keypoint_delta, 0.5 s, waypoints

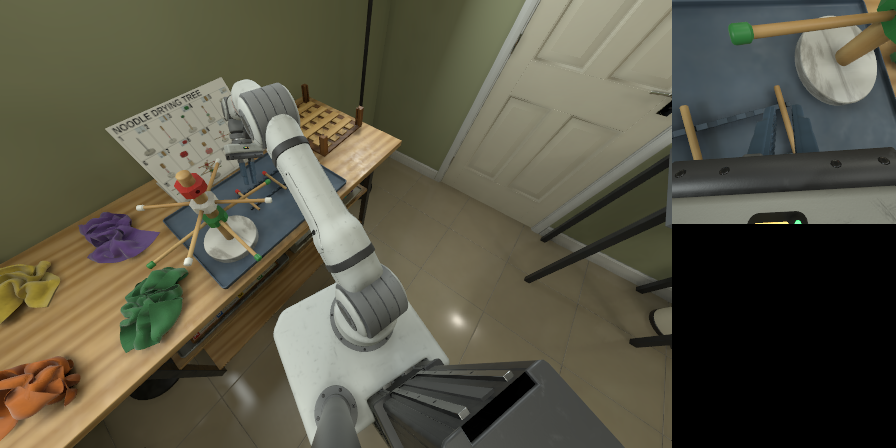R -298 568 553, 9 78 -62, -75 -36 -55, 16. Base. Camera 673, 0 84 55, 100 0 0

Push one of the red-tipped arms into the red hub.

R467576479516501510527498500 B500500500
